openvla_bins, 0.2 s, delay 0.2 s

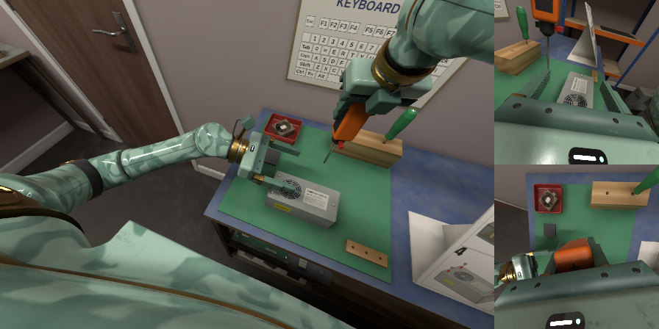R 214 -105 388, 3 24 97, 99 11 -6, 42. L 108 11 449, 95 32 2, -26 81 -53, 95. Base. Camera 1346, 0 -56 -83

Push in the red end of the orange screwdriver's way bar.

128 128 128 128 128 128 74 148 101 128 123 135 110 209 128 128 128
